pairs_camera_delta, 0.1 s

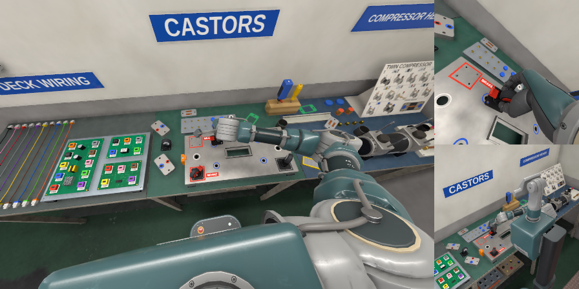R 2 -42 700, -1 49 87, -16 -86 48, 23, tips 15 27 124, 24 65 125, 7 65 125, -10 43 55, -22 42 51. Base. Head -10 60. Camera 718, 1 -49 -87

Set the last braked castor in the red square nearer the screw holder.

position x=+0 y=+0 z=-1 rotation rx=+0.1 ry=+0.0 rz=+0.0 grip=-15 thumb thumb_x=+3 thumb_y=+27 thumb_z=-11 index index_x=-2 index_y=-15 index_z=-5 middle middle_x=-1 middle_y=-14 middle_z=-6 ring ring_x=+0 ring_y=+0 ring_z=+0 little little_x=+0 little_y=+0 little_z=+0 | base forward=+13 left=+37 turn_left=-2.0 | head pan=+0.1 tilt=-0.1
